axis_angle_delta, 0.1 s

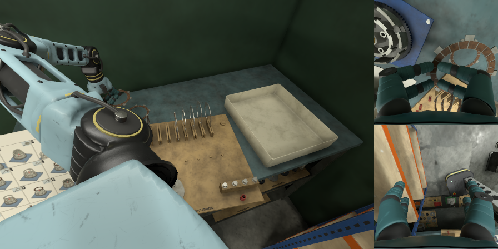R 271 -499 272, 0 0 -100, -95 32 0, 112, tips 19 -66 131, 19 66 131, -19 66 131, -19 -66 131. L 90 718 122, 0 0 -100, 97 24 0, 5, tips 19 10 109, 19 -11 109, -19 -10 109, -19 11 109. Base. Head 59 49. Camera 90 67 642, 34 56 -76, 86 -52 0

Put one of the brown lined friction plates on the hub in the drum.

right position: 0.0 0.0 0.0; thumb: 0.0 0.0 0.0; index: 0.0 0.0 0.0; middle: 0.0 0.0 0.0; ring: 0.0 0.0 0.0
left position: -5.3 0.6 -0.2; rotation: 0.01 0.03 -1.00 7.5; gripper: 0.0; thumb: 0.0 -0.8 -0.6; index: 0.0 1.1 -0.6; middle: 0.0 1.1 -0.8; ring: 0.0 -1.2 -1.0
base: 0.0 0.0 0.0
head: -0.2 0.0
